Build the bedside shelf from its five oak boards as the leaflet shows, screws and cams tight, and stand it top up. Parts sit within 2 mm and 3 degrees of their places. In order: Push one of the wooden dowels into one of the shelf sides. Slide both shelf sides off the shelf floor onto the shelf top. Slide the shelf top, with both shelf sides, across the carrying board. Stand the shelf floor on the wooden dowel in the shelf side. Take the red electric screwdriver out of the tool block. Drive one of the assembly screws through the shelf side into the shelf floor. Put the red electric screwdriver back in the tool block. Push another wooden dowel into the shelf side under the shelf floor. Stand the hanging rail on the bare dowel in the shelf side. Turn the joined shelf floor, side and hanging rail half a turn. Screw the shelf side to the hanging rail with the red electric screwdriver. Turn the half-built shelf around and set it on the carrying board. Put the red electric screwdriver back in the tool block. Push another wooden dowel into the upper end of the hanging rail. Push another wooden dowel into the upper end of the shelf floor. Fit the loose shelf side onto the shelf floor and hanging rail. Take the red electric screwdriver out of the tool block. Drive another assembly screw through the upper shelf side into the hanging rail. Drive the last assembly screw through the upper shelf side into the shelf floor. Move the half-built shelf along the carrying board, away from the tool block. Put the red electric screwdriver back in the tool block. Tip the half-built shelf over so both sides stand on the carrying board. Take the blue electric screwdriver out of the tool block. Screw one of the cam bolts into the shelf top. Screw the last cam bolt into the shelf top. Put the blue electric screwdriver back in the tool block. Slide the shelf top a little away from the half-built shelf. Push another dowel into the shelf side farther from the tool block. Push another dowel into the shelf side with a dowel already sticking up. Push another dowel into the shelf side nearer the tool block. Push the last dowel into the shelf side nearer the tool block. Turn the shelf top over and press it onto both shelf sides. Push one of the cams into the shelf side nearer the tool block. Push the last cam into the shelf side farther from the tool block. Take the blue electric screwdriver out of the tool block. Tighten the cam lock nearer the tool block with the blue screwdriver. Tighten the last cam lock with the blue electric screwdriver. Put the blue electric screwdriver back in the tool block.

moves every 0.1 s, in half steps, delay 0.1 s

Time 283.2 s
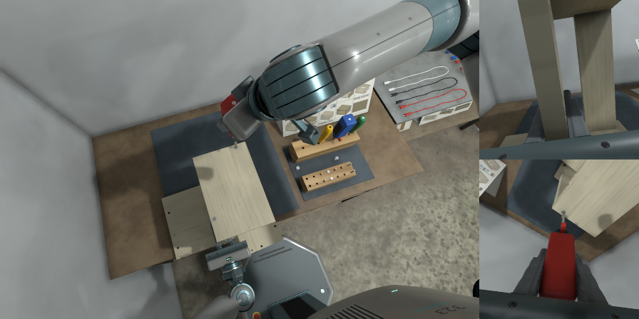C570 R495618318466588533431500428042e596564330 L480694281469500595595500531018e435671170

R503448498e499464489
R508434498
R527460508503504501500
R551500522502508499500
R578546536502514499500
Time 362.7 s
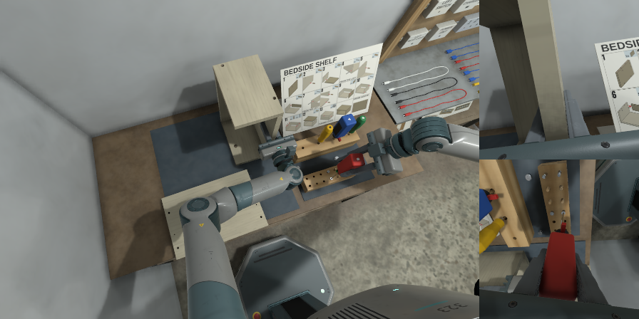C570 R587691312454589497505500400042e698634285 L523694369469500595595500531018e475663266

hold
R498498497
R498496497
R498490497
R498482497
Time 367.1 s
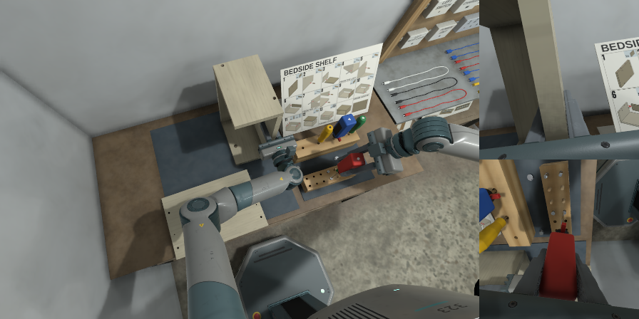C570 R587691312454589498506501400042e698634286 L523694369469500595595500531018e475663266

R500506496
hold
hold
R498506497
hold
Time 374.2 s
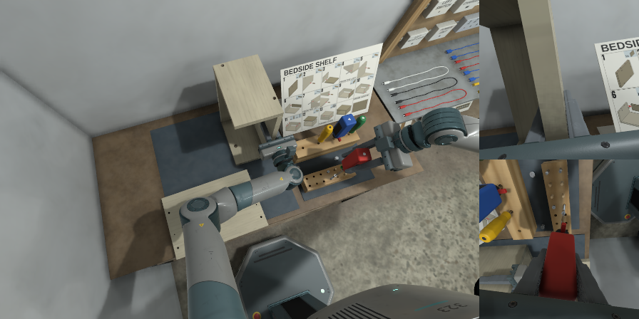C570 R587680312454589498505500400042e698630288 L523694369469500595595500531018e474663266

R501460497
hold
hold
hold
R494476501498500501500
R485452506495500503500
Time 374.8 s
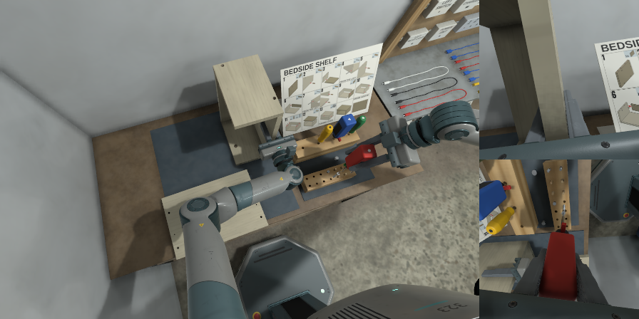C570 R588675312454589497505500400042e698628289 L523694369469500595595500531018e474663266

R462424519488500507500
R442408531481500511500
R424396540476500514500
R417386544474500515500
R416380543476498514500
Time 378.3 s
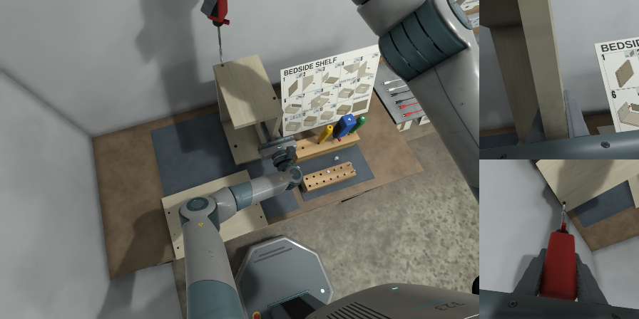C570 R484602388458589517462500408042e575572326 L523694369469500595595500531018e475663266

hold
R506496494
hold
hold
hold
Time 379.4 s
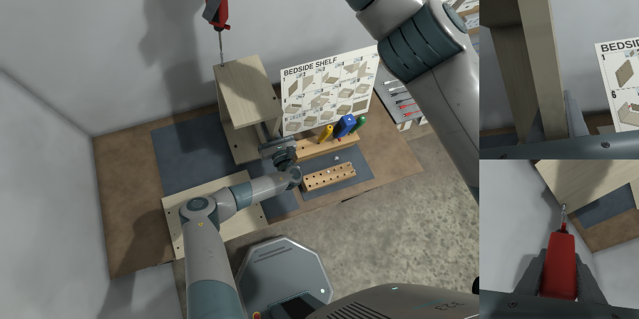C570 R484607388458589517462500408042e577576327 L523694369469500595595500531018e474663266

R503520496
R500518496
R500516496
R498516497
R498518497
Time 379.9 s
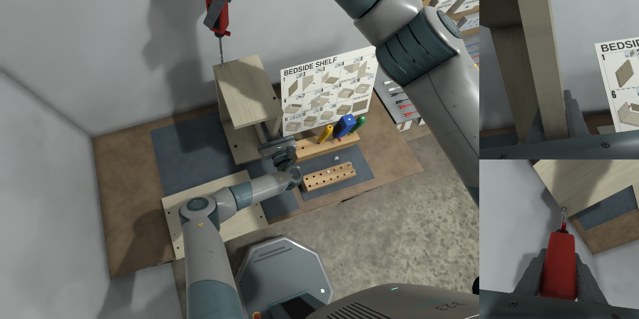C570 R484611388458589518462500408042e578579328 L523694369470500595595500530018e475663266

R499520498
hold
R500522500
hold
R499522498
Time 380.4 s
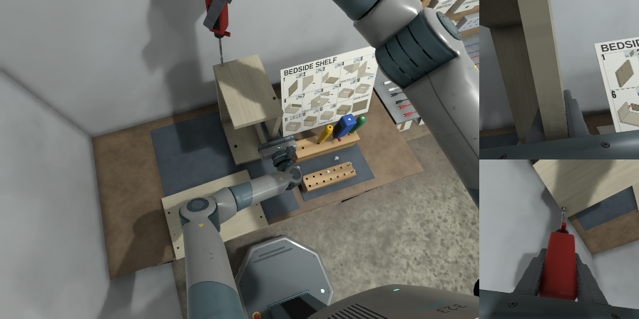C570 R484611387458589517463500407042e577579328 L523694369470500595595500530018e475663266

R499522498
R500522500
R500522500
hold
R498522501
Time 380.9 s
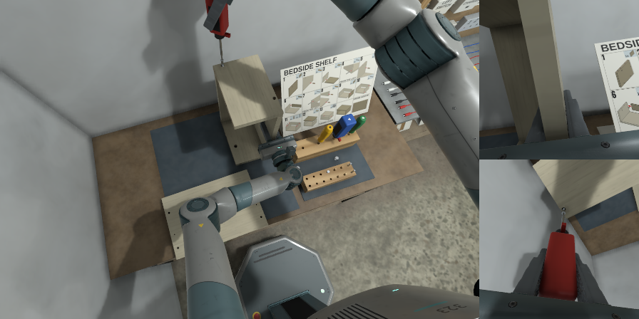C570 R484612387458589517463500407042e578579328 L523694369470500595595500530018e475663266

hold
R497522499
hold
R500522500
hold
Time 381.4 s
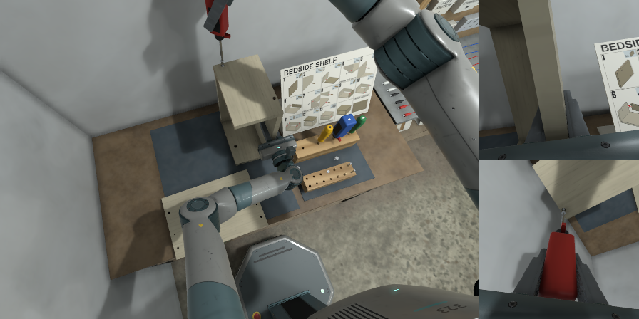C570 R484613387458589517463501407042e577580328 L523694369470500595595500530018e475663266

R500522500
hold
hold
R498522501
hold
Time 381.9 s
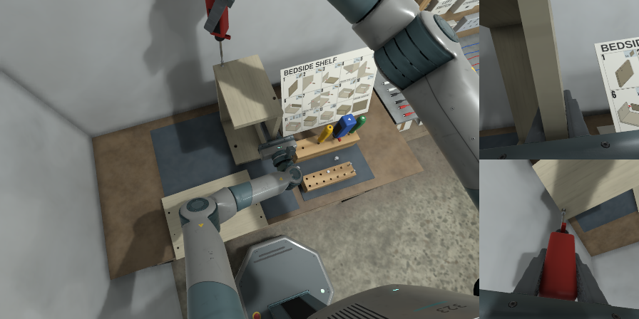C570 R484614387458589517464500407042e578580328 L523694369470500595595500530018e474663266

R498522501
hold
R500522500
hold
R500522500
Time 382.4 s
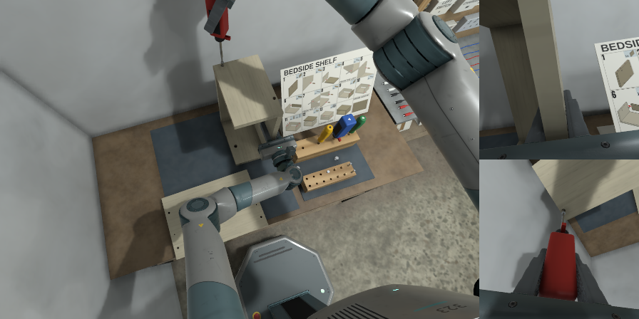C570 R484615387458589517464500407042e578581328 L523694369470500595595500530018e475663266

hold
R498522501
R498522501
R498522501
R498522501
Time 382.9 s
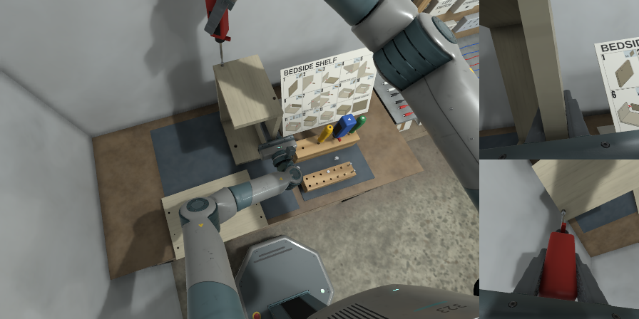C570 R484615387458589516464500407042e578581328 L523694369470500595595500530018e474663266

R498522501
R498522501
R498522501
R498522501
R498522501
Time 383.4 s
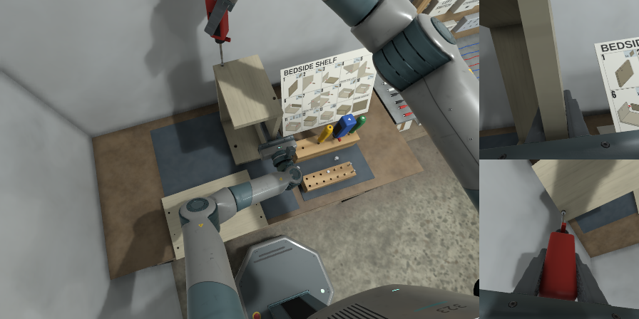C570 R484616387458589516465501406042e578582328 L523694369470500595595500530018e474663266

R498522501
R498522501
hold
hold
hold
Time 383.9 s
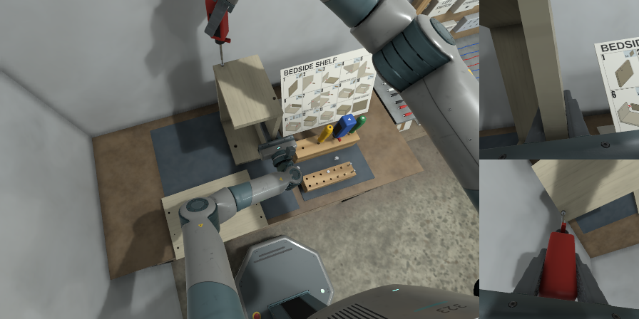C570 R484617387458589516465501406042e578582328 L523694369470500595595500530018e474663266

hold
hold
hold
hold
R498516501
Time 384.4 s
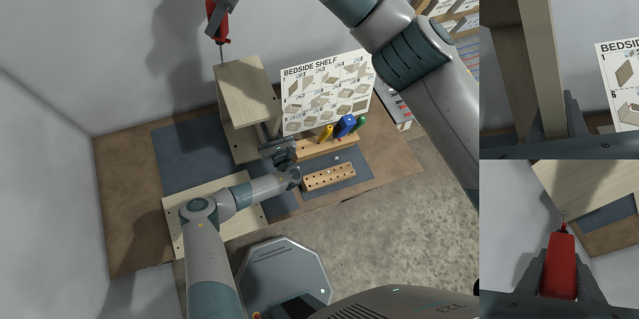C570 R484617387458589516465501406042e578582328 L523694369470500595595500530018e474663266

R500516500
R500516500
R501516502
R499518503
hold
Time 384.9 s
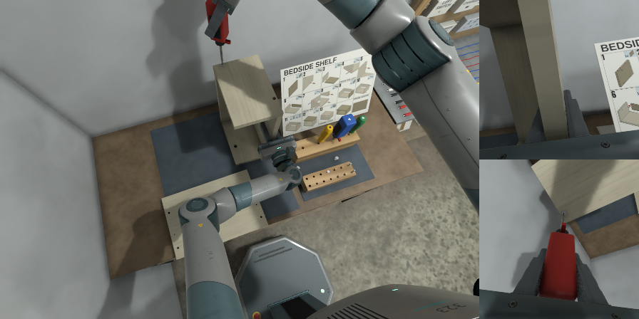C570 R484618387458589516465501406042e578583329 L523694369470500595595500530018e474663266

R498518501
R498518501
R498518501
R499518503
R499520503
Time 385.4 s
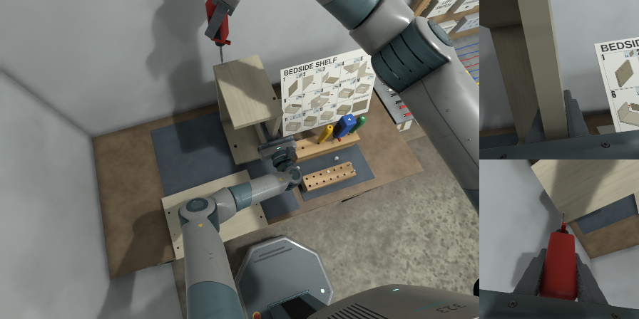C570 R484618387458589516466501406042e578583329 L523694369470500595595500530018e474663266

R499520503
hold
R499522503
hold
hold
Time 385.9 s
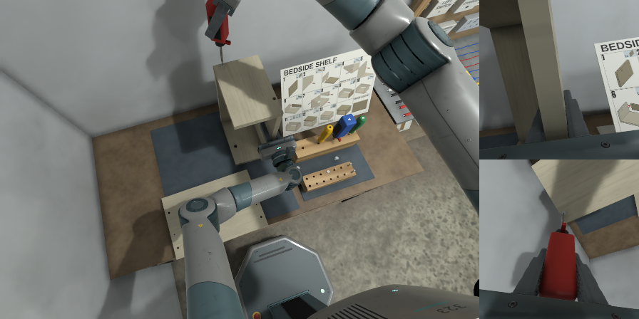C570 R484618387458589516466501406042e578583329 L523694369470500595595500530018e474663266

R500516500499508503500
R500510500500506500500
R501504497500504500500
R503498496500502500500
R503496496
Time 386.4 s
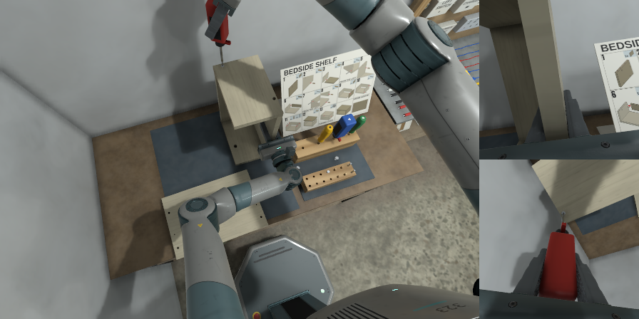C570 R484618387458589516467501406042e579584329 L523694369470500595595500530018e474663266

hold
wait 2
R503496496500502500500
R503490496
R503480496
R503460496
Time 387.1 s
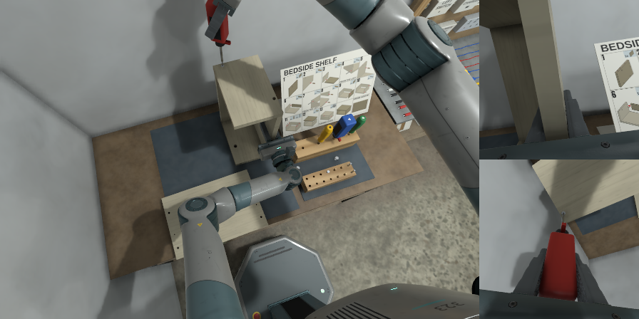C570 R484618387458589516467501405042e579583329 L523694369470500595595500530018e474663266

R503434496
R523432487502498499500
R552446475502492495500e538470511
R592470464500486491500
R627494452499480489500
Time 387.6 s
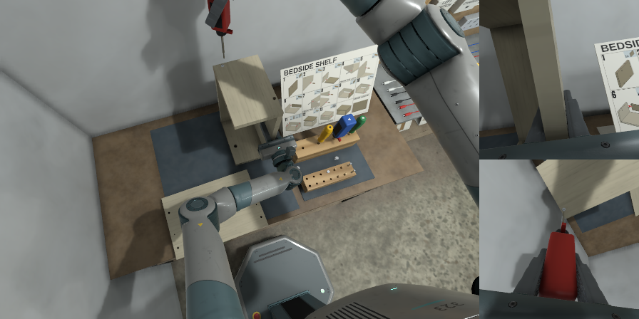C570 R488607385459590516469503405042e585577330 L523694369470500595595500530018e475663266

R645520444498476488500
R647540440499476489500
R638558436500476491500
R629572432499478494500
R620582428500480496500e630574498
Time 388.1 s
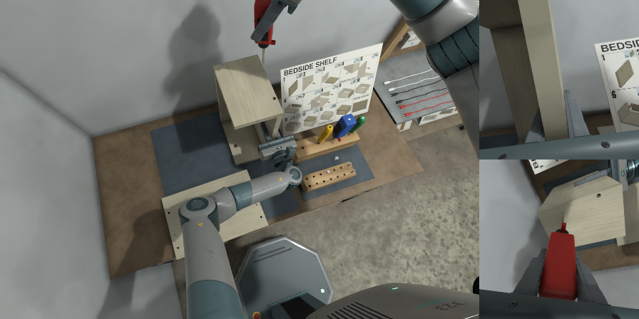C570 R518614374463592511485505401042e617589336 L523694369470500595595500530018e474663266

R611590424498480497500e627572488
R603596419497482499500
R597598416496482500500
R595598412496484500500
R591598410496486500500 L501498497
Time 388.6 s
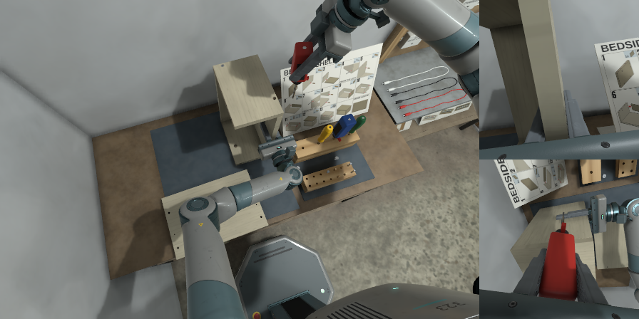C570 R542634358463593506498505400042e645605332 L523694369470500595595500530018e474663266

R592598407496488500500
R591596405495490503500
R591594405495492503500
R592592407494494506500
R595590408494496506500
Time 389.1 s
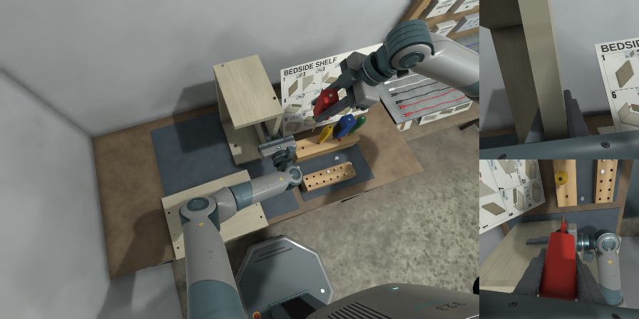C570 R562656339461592501505503400042e670618319 L523694369469500595595500531018e474663266

R597588411495500507500e624518403
R593586416498502508500e618504399
R584588425498504508500
R565584445
R539578467499502503500
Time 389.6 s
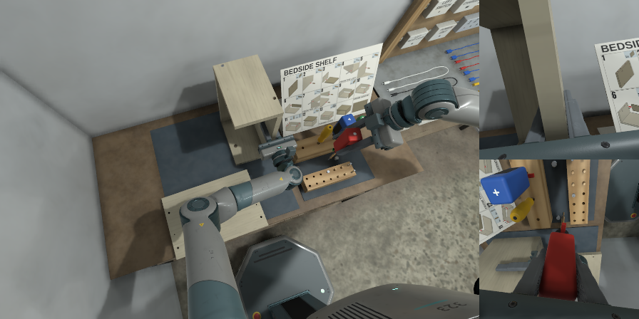C570 R582676322455589499505501400042e695620297 L523694369469499595595500531018e474663266

R514558485
R503532494
R501510497500500500500
R500500496
hold
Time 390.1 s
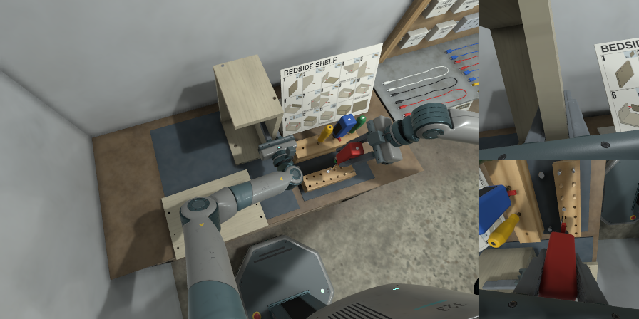C570 R585686319454589499504500400042e697622294 L523694369469499595595500531018e475663266

hold
hold
hold
R495494498
hold
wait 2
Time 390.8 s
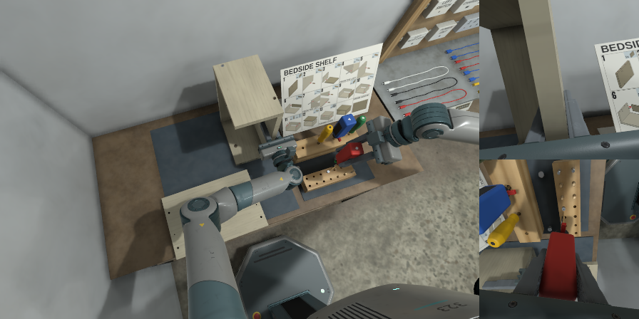C570 R585686319454589498504500400042e697622295 L523694369469499595595500531018e475663266

hold
R501510497
R501524497499498498500
R501526497
R499520498
R499512498
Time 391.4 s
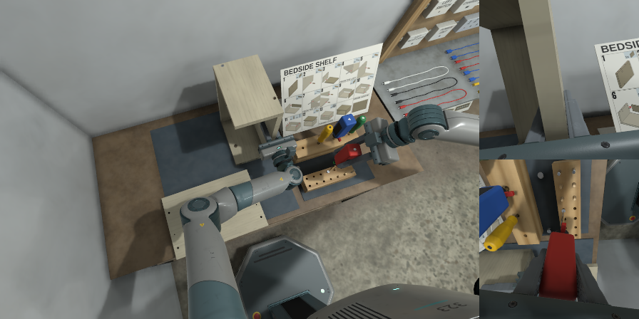C570 R585690319454589497505500400042e696624294 L523694369469499595595500531018e475663266

R498510497
hold
hold
R501502497
hold
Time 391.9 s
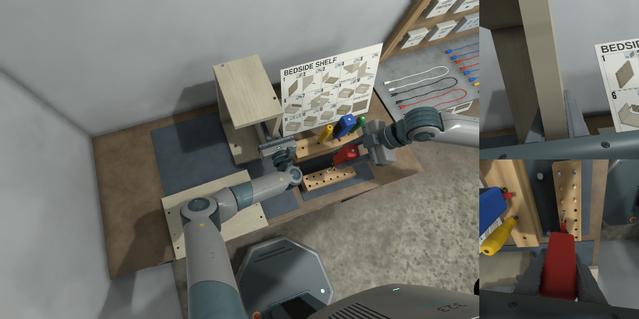C570 R585691319455589498505500400042e696625294 L523694369469499595595500531018e475663266

hold
hold
hold
R498500497
R496500497
